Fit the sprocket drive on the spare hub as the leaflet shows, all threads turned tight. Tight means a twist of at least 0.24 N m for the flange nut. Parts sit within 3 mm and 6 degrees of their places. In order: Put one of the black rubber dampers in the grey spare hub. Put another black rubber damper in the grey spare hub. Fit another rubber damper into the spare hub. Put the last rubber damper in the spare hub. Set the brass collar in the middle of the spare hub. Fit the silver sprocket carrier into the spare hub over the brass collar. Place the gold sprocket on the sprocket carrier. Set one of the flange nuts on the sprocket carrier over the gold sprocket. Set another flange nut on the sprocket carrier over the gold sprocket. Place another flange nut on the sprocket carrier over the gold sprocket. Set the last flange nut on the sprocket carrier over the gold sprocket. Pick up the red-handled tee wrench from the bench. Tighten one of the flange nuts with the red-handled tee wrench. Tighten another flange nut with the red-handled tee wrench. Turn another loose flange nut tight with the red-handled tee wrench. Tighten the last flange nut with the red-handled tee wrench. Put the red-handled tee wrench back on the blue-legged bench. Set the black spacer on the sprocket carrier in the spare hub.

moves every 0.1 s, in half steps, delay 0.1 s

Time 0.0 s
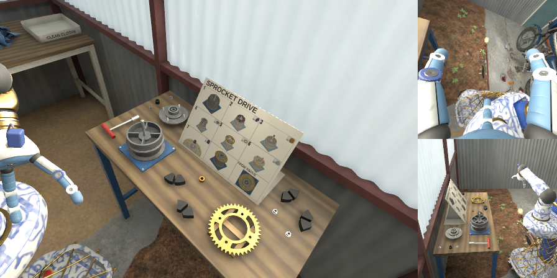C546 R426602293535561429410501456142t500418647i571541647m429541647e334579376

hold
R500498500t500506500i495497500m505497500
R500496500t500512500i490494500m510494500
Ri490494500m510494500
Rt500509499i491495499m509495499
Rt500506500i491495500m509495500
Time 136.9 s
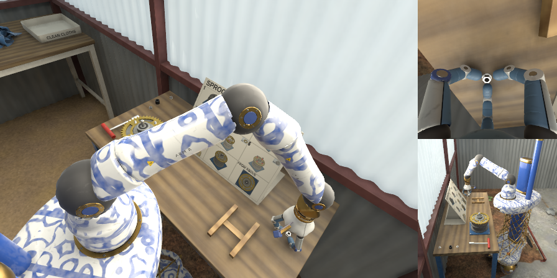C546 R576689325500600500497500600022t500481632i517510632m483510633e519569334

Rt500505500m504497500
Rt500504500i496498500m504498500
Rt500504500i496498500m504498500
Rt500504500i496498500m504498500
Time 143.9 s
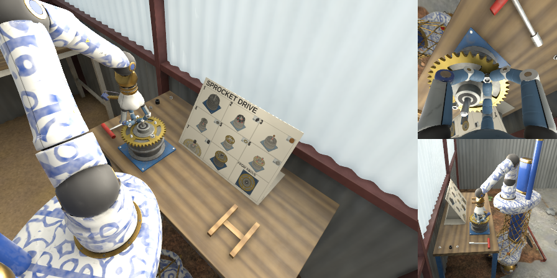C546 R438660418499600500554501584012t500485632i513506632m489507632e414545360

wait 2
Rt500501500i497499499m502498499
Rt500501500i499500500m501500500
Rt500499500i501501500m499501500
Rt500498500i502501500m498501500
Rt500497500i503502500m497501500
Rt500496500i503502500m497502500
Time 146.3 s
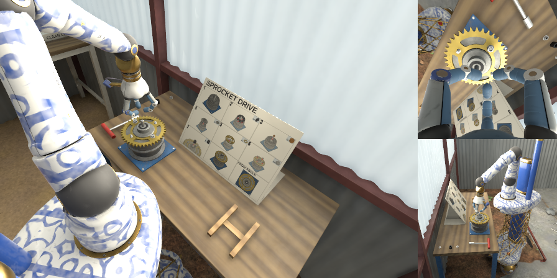C546 R451639412506599509555489583023t500481632i517509632m483509632e422530341

R600432453519500485500e558454412
R592440457516500486500
R583452460514502486500e552476423
R579464462512502486500e519488442
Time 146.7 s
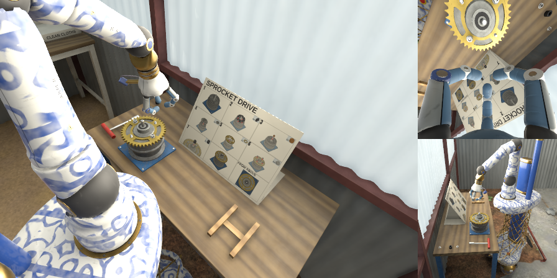C546 R471625403515596523553473581023t500481632i517509632m483510632e436521323

R561486469510500487500e494498471
R535512485
R513526496
hold
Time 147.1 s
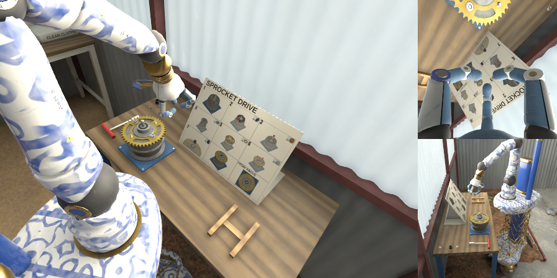C546 R482624398521594528551465579023t500481632i517509632m483510632e439521320

R498504500
hold
hold
B501502500
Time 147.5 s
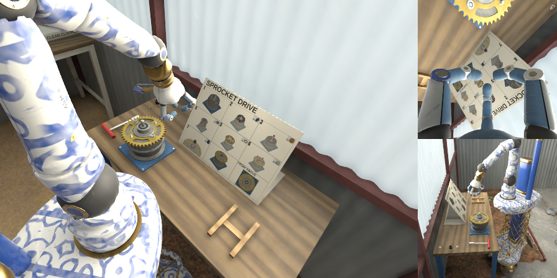C546 R482626398521594528551465579023t500481632i517509632m483509632e439521320

B505509500
B512519500
B519529500
B524538500
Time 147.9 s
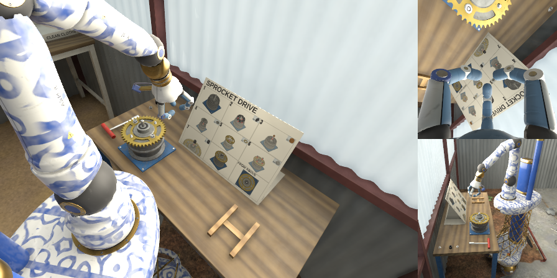C546 R477626402521594528551465579023t500481632i517509632m483509632e432521326

B528546499
B532552499
B534555499
B535556500
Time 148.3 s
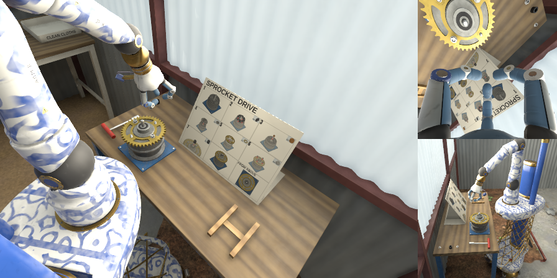C546 R459626417521594528551465579023t500481632i517509632m483509632e413521342

B534556500
B532553500
B530548499
B526541499
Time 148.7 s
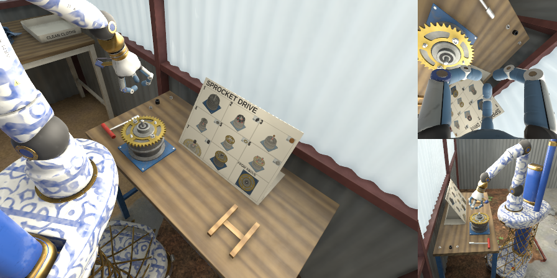C546 R438626435521594528551465579023t500481632i517509632m483509632e393521359

B521533500
B514523500
B507512500
R505498497502500500500 B502504500
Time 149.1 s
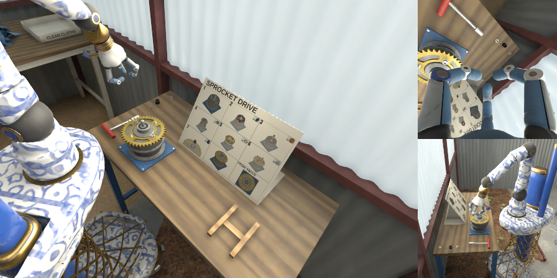C546 R427626445522594528551465579023t500481632i517509632m483510632e384521367

B501501500
R500500500 B501501500
B502502500
B502503500
